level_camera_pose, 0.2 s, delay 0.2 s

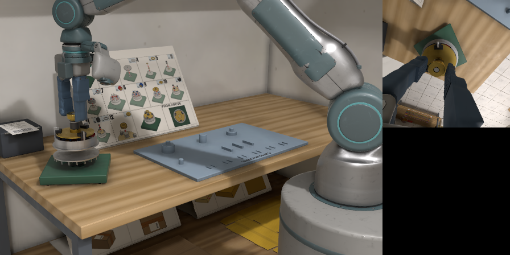R -274 302 1122, -1 100 -1, 78 0 -63, 41. Base. Camera 460, 0 28 96, 100 -1 0
R432576530499600499578500437041 B500500500

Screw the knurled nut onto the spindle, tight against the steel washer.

R432576535500600499597500526041
